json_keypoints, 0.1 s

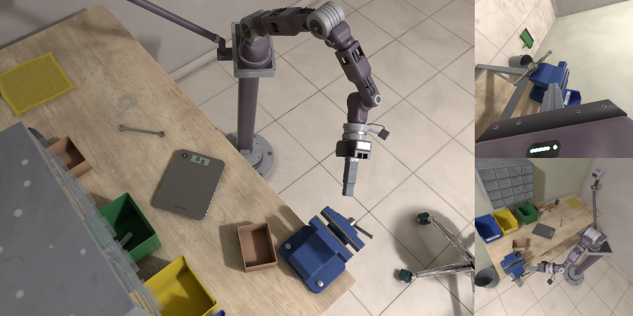R 674 219 149, 86 -16 -48, 50 14 85, 0. Camera 1073 -124 1092, -48 4 -87, 5 100 2
{"arm": {"points": [570.9, 238.2, 206.6, 669.3, 217.5, 140.4, 679.3, 220.2, 157.4]}}

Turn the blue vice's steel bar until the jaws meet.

{"arm": {"points": [582.4, 278.5, 174.8, 682.9, 259.7, 111.2, 692.5, 265.2, 127.8]}}
